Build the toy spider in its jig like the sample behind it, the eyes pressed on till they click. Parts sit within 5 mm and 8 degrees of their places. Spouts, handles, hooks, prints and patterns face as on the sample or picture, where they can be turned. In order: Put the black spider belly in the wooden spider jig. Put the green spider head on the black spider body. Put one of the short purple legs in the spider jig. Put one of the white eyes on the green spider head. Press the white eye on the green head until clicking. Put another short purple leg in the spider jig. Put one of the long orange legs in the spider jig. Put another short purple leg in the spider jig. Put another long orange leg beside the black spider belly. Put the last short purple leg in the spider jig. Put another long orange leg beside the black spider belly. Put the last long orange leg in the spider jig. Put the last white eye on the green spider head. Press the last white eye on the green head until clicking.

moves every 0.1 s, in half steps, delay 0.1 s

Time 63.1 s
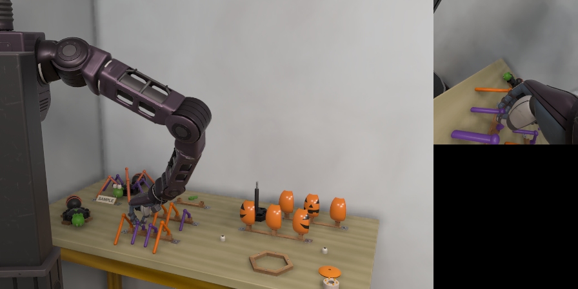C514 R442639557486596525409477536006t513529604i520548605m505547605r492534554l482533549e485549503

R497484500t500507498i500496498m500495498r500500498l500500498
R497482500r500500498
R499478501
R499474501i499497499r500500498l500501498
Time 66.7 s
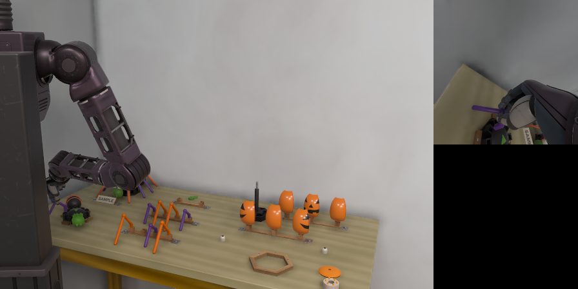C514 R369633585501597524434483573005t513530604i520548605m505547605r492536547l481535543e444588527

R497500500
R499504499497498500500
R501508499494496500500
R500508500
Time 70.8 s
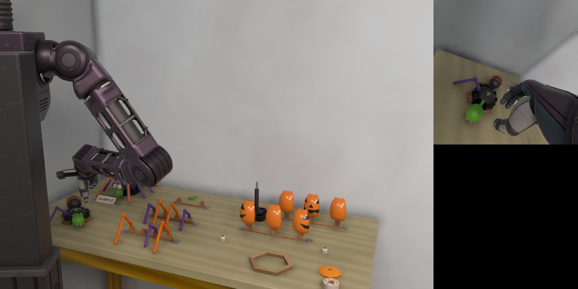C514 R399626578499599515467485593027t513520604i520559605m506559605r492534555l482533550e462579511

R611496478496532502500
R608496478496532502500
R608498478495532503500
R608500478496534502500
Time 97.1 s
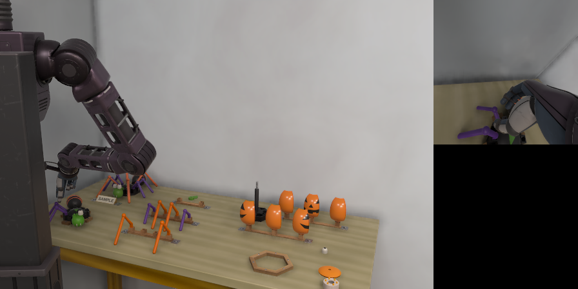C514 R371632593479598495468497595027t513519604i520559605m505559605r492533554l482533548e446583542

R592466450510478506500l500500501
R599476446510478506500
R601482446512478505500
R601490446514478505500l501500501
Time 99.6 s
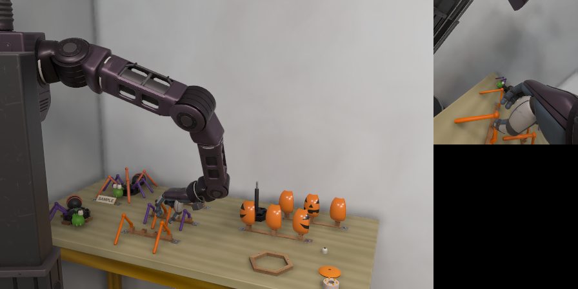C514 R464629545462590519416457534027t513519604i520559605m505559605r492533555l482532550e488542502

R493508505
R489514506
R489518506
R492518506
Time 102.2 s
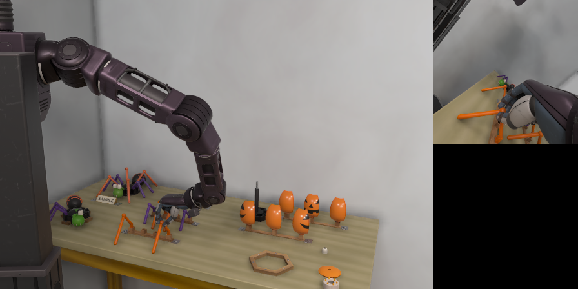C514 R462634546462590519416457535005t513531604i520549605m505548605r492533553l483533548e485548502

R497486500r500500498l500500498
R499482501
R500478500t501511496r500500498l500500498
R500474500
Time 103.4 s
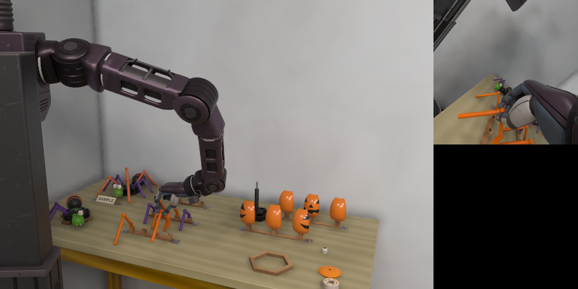C514 R462625546462590519416457535004t513531604i520548605m505548605r492534548l482534544e489538502

R436454524499494499500
R416460532499494499500e505480507
R405468539500494500500r499501500e500500506
R400476540500496500500
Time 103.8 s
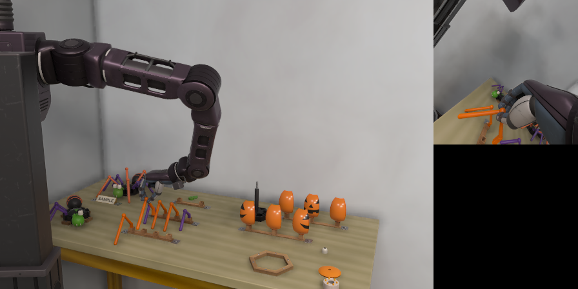C514 R448616551462591516415458531004t513531604i520548605m505548605r492535547l482535543e491530505

R398484540500496500500
R398490540499494501500
R398494540499494501500
R396496542500494500500
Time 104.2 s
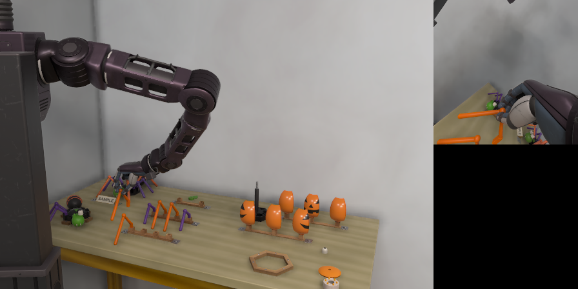C514 R428613559461591514414458528004t513531604i520548605m505548605r491536547l482535543e491534511

R396500542500494500500
R396502542499494499500
R395506543499494499500
R395508543500494500500
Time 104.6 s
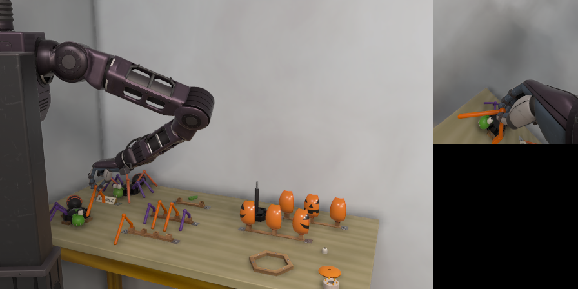C514 R407614567461591512412459525004t513531604i520548605m505548605r491536547l482535543e487545521

R396514542499494501500e455548591
R402520539e449542591
R416530532499496499500e447540576
R431538524499494499500
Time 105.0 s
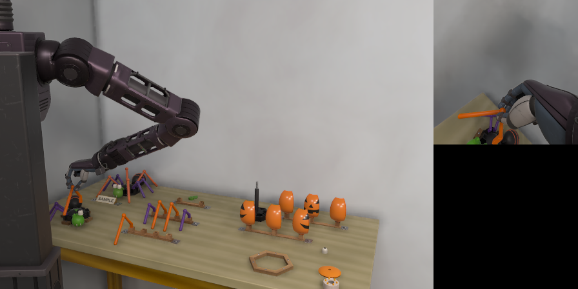C514 R386617575460591511412458522004t513531604i520548605m505548605r491536547l482535543e478555540

R454542516499494499500
R475540507500496500500
R489534504500496500500
R494526500
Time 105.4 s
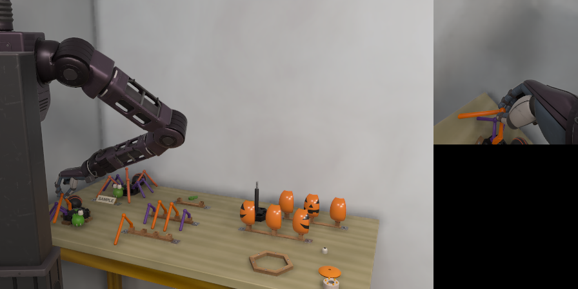C514 R378626578460591508411459519004t513531604i520548605m505548605r491536547l482535543e469564546

R499514499
hold
hold
hold
R499502501
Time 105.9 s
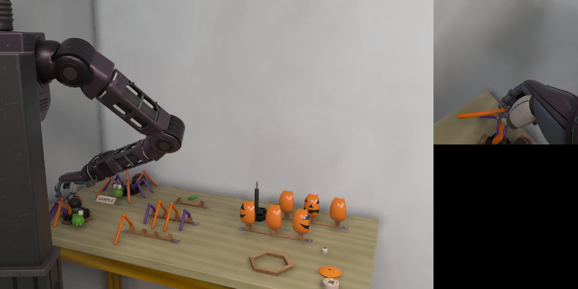C514 R378628578460591508411459518004t513531604i520548605m505548605r491536547l482535543e467567544

R499506501
R499508499
R499508499
R499506499
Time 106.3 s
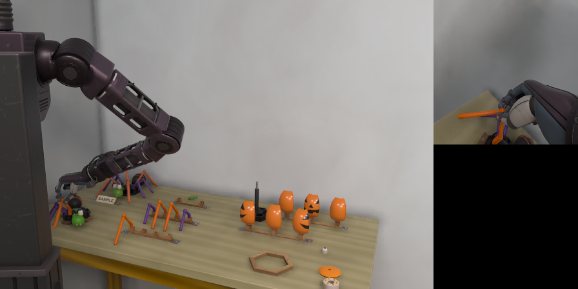C514 R378629578460591508411459518004t513531604i520548605m505548605r491536547l482535543e467568543

R497506500
R497504500496500499500
R497504500493500502500
R499506501493500502500
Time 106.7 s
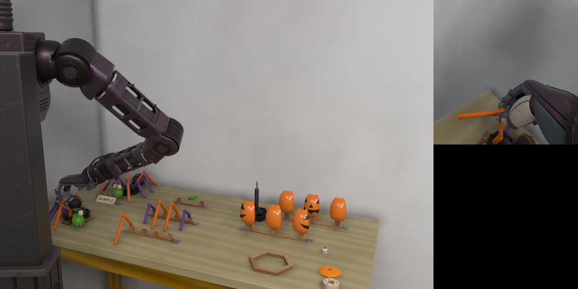C514 R378631578460591507411459519004t513531604i520548605m505548605r491536547l482535543e466569543

R499508501494500500500
R500508503
R500508503
hold
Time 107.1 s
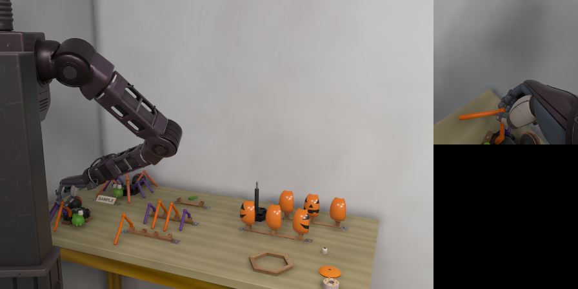C514 R378632579459591503411459520004t513531604i520548605m505548605r491536547l482535543e465570543

Rt500510497
hold
R497500500
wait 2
R497504500503500500500t501513495i499493497m499495497
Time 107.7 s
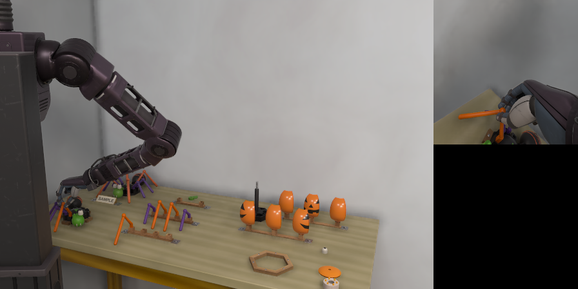C514 R378633579459591503411460520004t513531604i520548605m505548605r491536547l482535543e465570543

R497506500m499494497
R497508500504500498500t501514495
R499506501504500498500
R499504501
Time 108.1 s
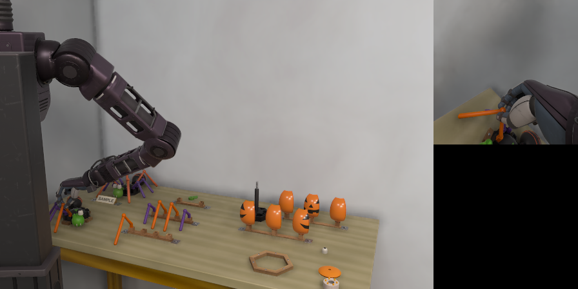C514 R378634579460591505411460519003t513532604i520548605m504547604r491536547l482535543e464571542

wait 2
Rt500506498i499496499m500497499
Rt500499500i500499500m500499500
Rt500498500i500502500m500502500
Rt500496500i500504500m500504500
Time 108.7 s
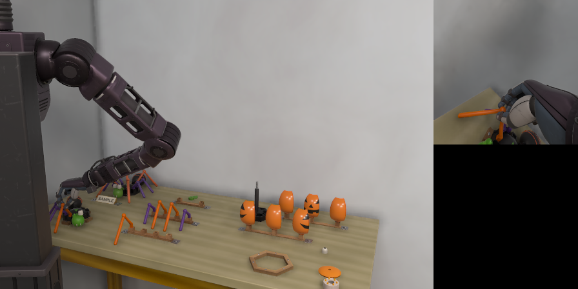C514 R378634579460591506411459519004t514532604i521550606m504547605r491536547l482535543e464571542

Rt499489500i500510500m500511500r500500501l500500501
Rt499489500i499510499m500511500r500499504l500500503
Rt499492500i499506500m501507501r500499503l500499503
Ri499501500r500499505l501498505
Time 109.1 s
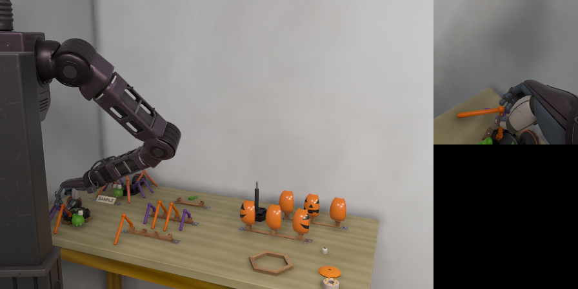C514 R378634579460591506411460519022t513523604i521558605m504556605r491535549l481535544e464571542

Rr500499504l500499503
Rr500499504
R503492500503502497500r500500502l500500501
R511480499505504491500
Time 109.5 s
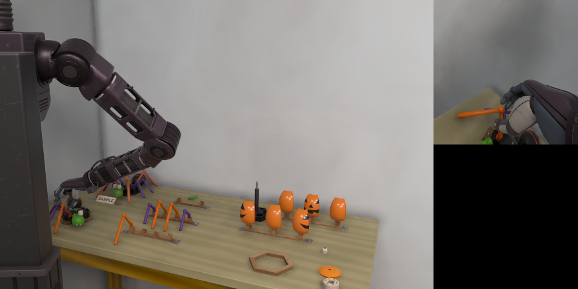C514 R378634579460591506411460519027t513519604i520559605m505559606r491534554l481534548e464571542

R531468501508506488500r500500501
R558464506510510485500l501500501e551432515
R583470512510510482500
R599478515510510480500
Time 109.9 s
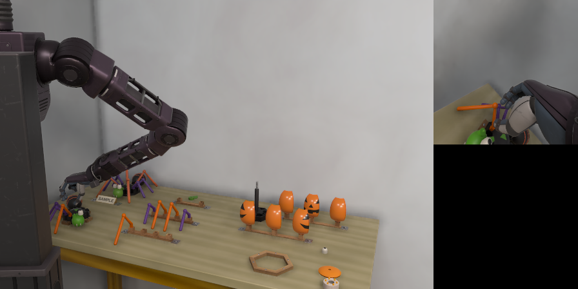C514 R385629580468594513409466521027t513519604i520559605m505559606r491534555l482533549e471561546

R606490516509510478500l500499501
R610494520508512475500
R609498522507512474500e534450477
R608500523504510474500
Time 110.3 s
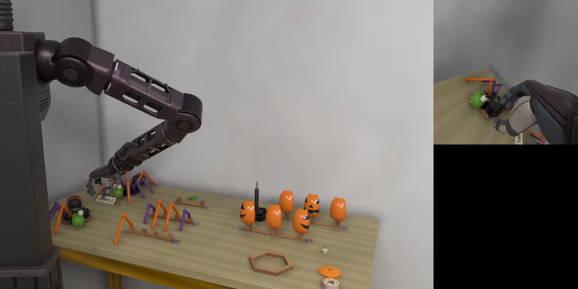C514 R408626584483596521406478527027t513519604i520559605m505559606r491534556l482533550e481551539

R608502523504510474500
R605504523503510473500
R592512520500510473500
R569520518497510473500
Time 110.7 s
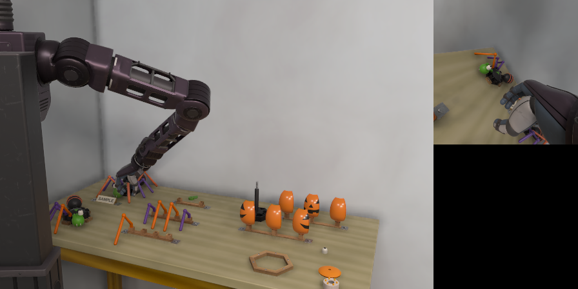C514 R431627589503597524406495533027t513519604i520559605m505559606r491534556l482532550e486542536

R546528514494510476500
R525530511495508482500
R510524506496506489500
hold
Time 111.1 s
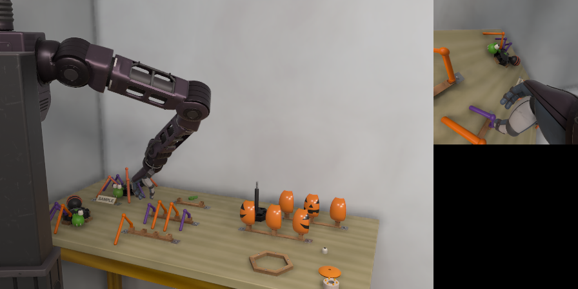C514 R443632592520596520409511539027t513519604i520559605m505559606r491534556l482532550e486543536

hold
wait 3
R496500499
hold
hold
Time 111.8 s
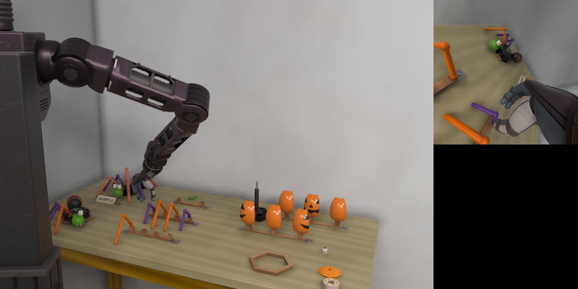C514 R444633592522596520409513540027t513519604i520559605m505559606r491534556l482532550e485545536

hold
R499506499
R500512500
R501518501
R503520503
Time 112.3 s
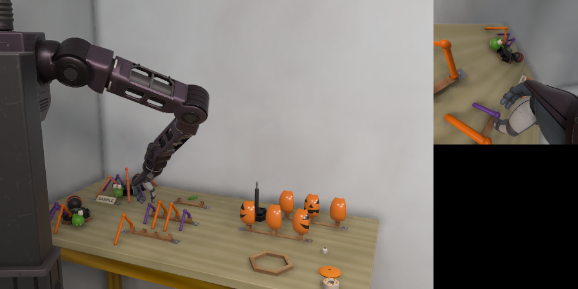C514 R444635592522596520409513540027t513519604i520559605m505559606r491534556l482532550e485545536

R502518504
R502514504
R501508501
hold
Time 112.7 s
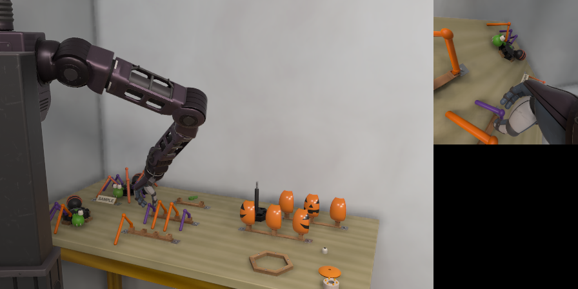C514 R445639593522596520409513540027t513519604i520559605m505559606r491534556l482532550e483547537

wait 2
Rt500505500i500495500m500494500
R497500500
Ri500495500m500494500
Rt500504500i500495500m500494500
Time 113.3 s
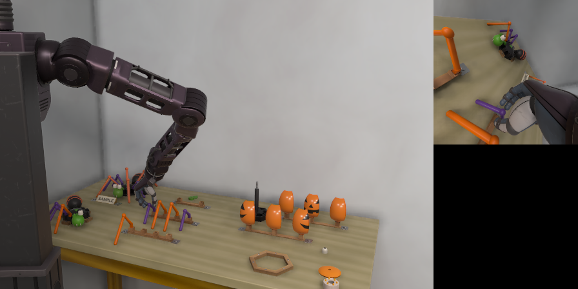C514 R445639593522596520409513540020t513522604i520555605m505555606r491534556l482532550e483548537

Ri500495500m500494500
Rt500503500i500495500m500494500
Rt500504500i500495500m500494499
Rt500504500i500495500m500494499
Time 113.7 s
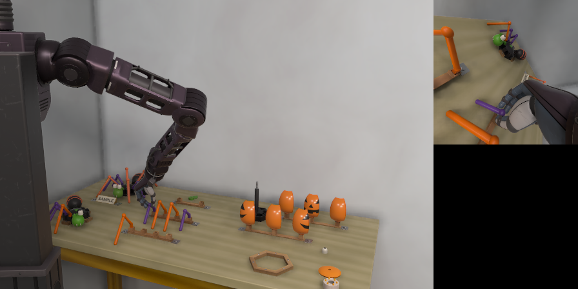C514 R445639593522596520409513540010t513526604i520550605m505548606r491534556l482532550e483548537

Rt500499500i500494500m500499499
Rt500503499i500498499m500498499
Rt500509497i499498498m499496498r500500499l500500499
Rt501513496i499498498m499495498r500500497l501500498
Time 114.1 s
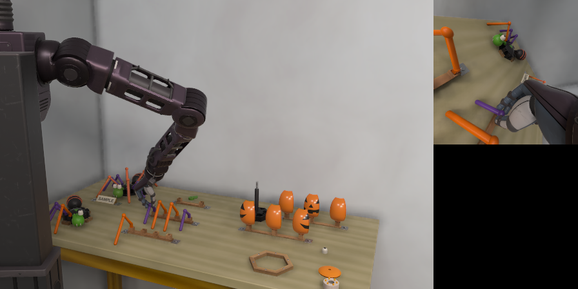C514 R445639593522596520409513540008t513525605i520546606m506546605r491534556l482532550e483548537

R497496497t501510498m499496499
R497492497t501508498m500496498l501500498
R497486497i499496499m500495498r500500498l501500498
R499482499r500500498
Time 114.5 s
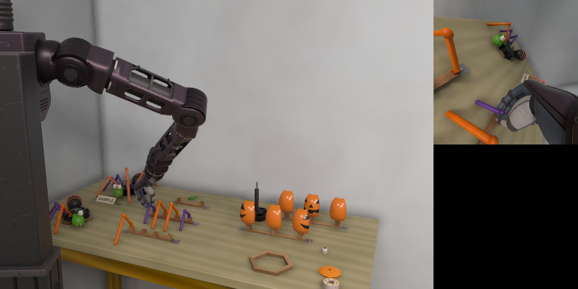C514 R445638593522596520409513540006t513528604i520547605m505546606r491534553l482532548e483547537

R499478499t500508498r500500498l500500498
R496476499r500500498l500500498
R496474499i499495498r500500498
R497472497t500509497r500501498l500501498e510476498
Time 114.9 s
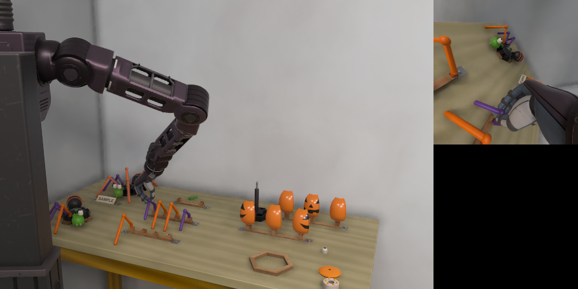C514 R445634593522596520409513540006t513528604i520547606m505546606r492533551l482533546e485545536

R499476499m500495497r500501498
Rt501509497
Rm499494497r500501499l500501499
Rr500501499
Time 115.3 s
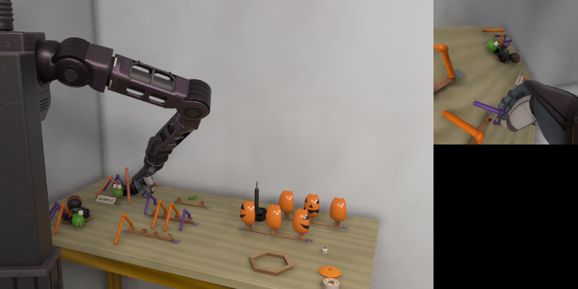C514 R445630593522595520409513540006t513528604i520546605m506546606r492534549l482534544e486542536

hold
R492494501500490500500t501510497r500501499l500501499
R484484500499476501500
R476480500499464501500i499495498
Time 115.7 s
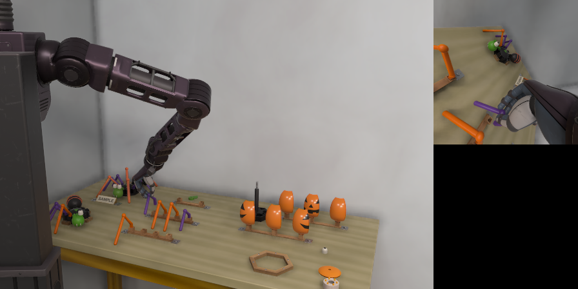C514 R444630593522596520408513538005t513528604i520547605m505545605r492535548l482535543e486541536

R467482501500460503500
R462488501500458503500
R458492503499458501500
R455494503500458500500
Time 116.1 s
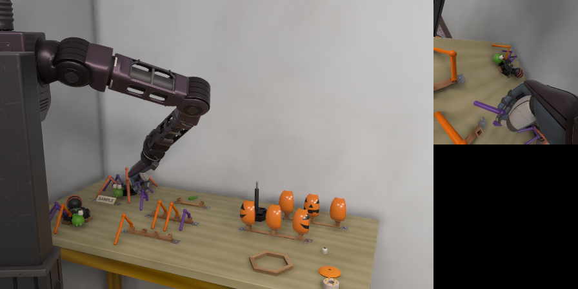C514 R438626593514596525401511512005t513528604i520546605m505545605r492536547l482535543e485541539

R453494501500458500500
R453494501499458501500
R455496503499460501500
R454498504499460501500
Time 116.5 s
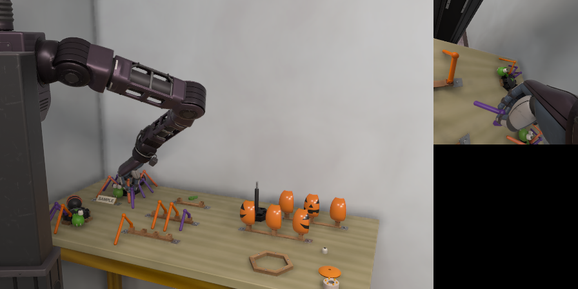C514 R429625594505596527402510482005t513528604i520546605m505545605r492536547l482535543e482544545

R454498504499460501500
R452500503499460501500
R454500504499460501500
R455500503499460501500
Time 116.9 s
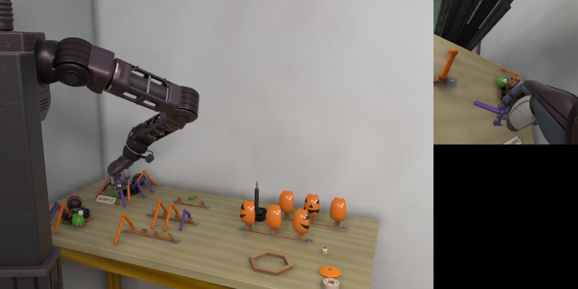C514 R419625595496596527411509455005t513528604i520547605m505545605r492536547l482535543e477548551

R455498503499460501500
R455500503499458501500
R455500503499458501500
R458502503499460499500
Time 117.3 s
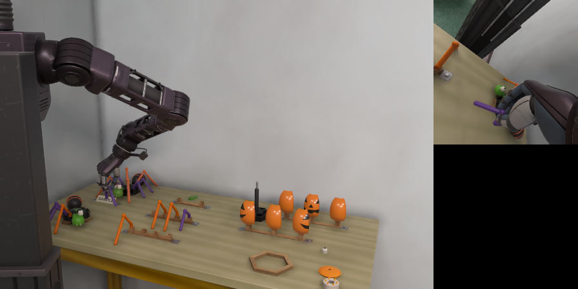C514 R410625595487596523428507431005t513528604i520547605m505545605r492536547l482535543e469552559

R460504502499460499500
R466506502497460500500
R472508502499460501500e456498538
R479512503500460500500e456486544
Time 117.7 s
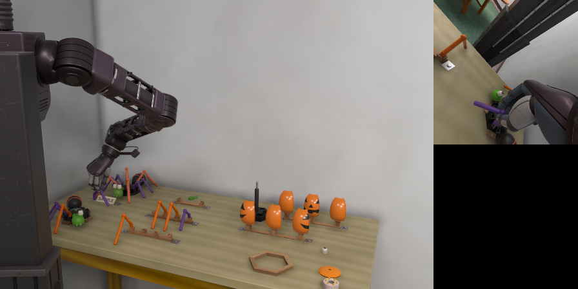C514 R402626596481597517452506413005t513528604i520547605m505545605r492536547l482535543e460555567

R485514502499460499500e456480544
R489516501499458499500e453484541
R492516501499458499500e451484537
R493518499499460499500e451488531
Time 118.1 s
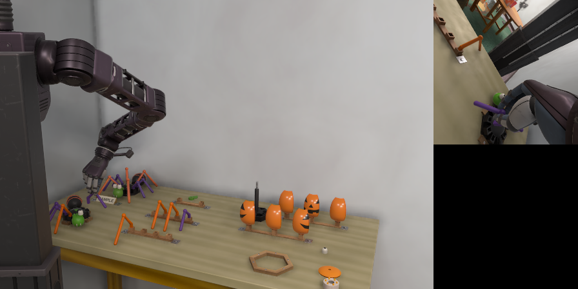C514 R399629596477597510479505402005t513528604i520547605m505545605r492536547l482535543e450551575

R494518500499462499500e451494526
R497514500500472500500e466494518
R499508499500486500500t500510497
R499502499
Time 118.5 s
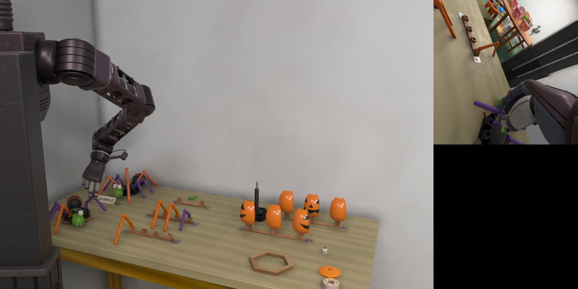C514 R398633596475597503505504400005t513528604i520547605m505545605r492536547l482535543e441550581

hold
hold
R499502499499498501500
R500506500496496502500
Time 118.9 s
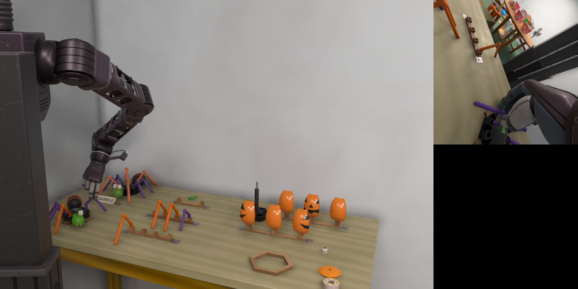C514 R398633596475597502507504400005t512528604i520546605m505546606r492536547l482535543e440550581

R500508500e486502504
R499506499e489494506
R499506499e492492506
R499506499501500499500e493496505
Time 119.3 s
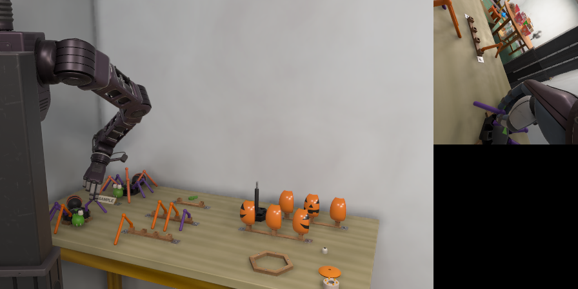C514 R398635597475597500508502400005t512528604i520546605m505546606r492536547l482535543e438550582

R499504499501500496500e490496505
R499504499501500493500e486494507
R496504499501500493500
R494506498501500493500
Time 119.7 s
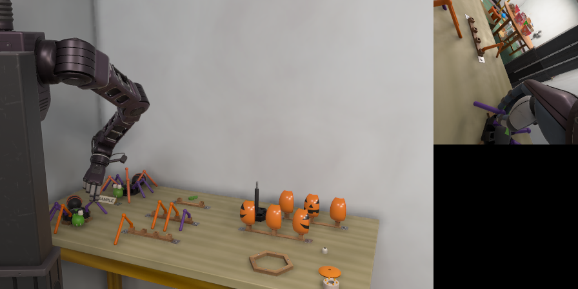C514 R398636597477597500509502400005t512528604i520546605m505546606r492536547l482535543e436549583

R494508498
R496508496
R497504497
hold
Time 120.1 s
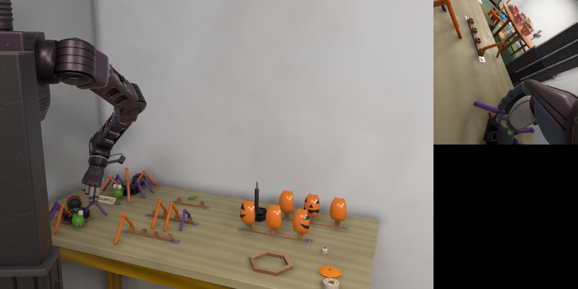C514 R398637596480598501509502400005t512528604i520546605m505546606r492536547l482535543e434549583

hold
hold
R499504499500500503500t501513496i498493497m500493496
R499506499m500492496
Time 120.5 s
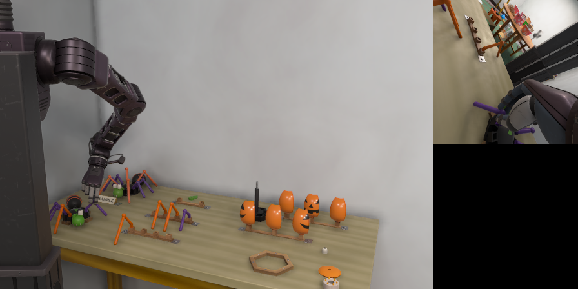C514 R397637596480598501509502400005t512528604i520546605m505546606r492536547l482535543e433550583

R499506499499500504500
R496506499
R496504499500500503500
R496502499
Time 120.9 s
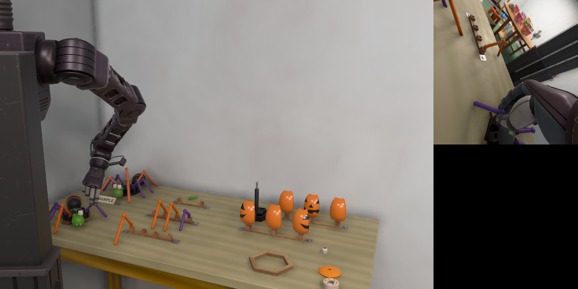C514 R398639597477597500509502400005t513528604i519546605m505545605r492536547l482535543e433551582

hold
hold
Rt500507498i500497499m500496498
Rt499500500i500499500m500499500
Rt500498500i500502500m500502500
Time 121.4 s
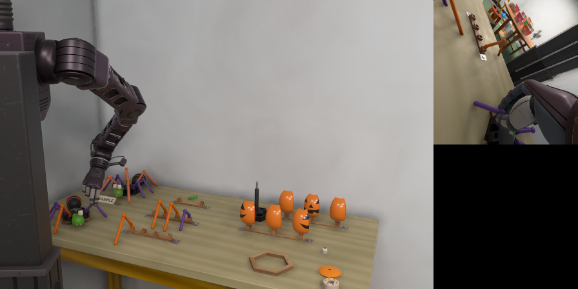C514 R398639597477597500508502400006t513528604i519546605m506545605r492536547l482535543e433551582

Rt500496500i500504500m500504500
Rt500490500i501512500m500513500r500500501l500500501
Rt500490500i500512500m500514500r500497503l501497503
Rt500496500i500508500m500510500r500499505l500499504
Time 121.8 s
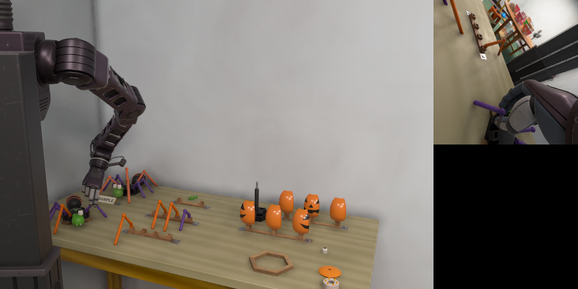C514 R397639597477597500509502400020t513521604i520554605m506553605r492535548l482535543e433551582

Rm500503500r500499503l501498503
Rt500502500r500500502l500500504
Rr500500502
R501494499497508500500
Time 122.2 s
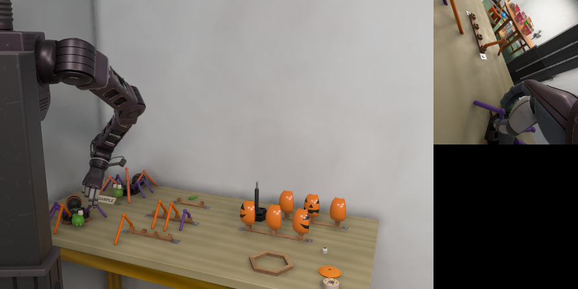C514 R397639597477597500509502400028t513519604i519559605m506559605r492534552l482533548e433551582

R504486498492522501500r500500502l500500502
R507478495487534502500r500500502
R509478492487536502500
R513478488486536501500
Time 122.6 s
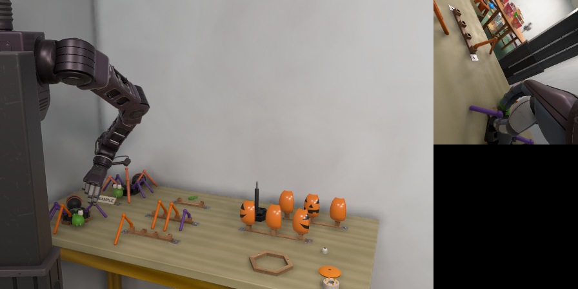C514 R398636596476597498491496400027t513519604i519559605m506559605r492534554l482533550e436551582

R516480485486536501500r500500501
R520480480486538501500
R525484474486536501500
R529486470486536501500
